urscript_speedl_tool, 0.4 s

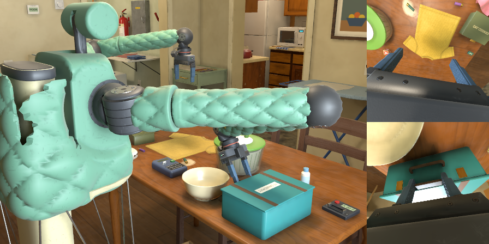R 219 613 1320, 31 86 -39, 79 0 62, 60. L 3 331 1907, 0 100 0, -64 0 76, 110. Base. Camera 720, 0 28 96, 100 1 0

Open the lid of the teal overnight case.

speedl(in_tool([-0.048, -0.002, -0.067, -0.01, 0.27, 0.00]), a=5) # right
rq_move(123) # right
speedl(in_tool([0.000, 0.000, 0.000, 0.00, 0.00, 0.00]), a=5) # left
rq_move(0) # left
set_base([0.000, 0.000, 0.000])
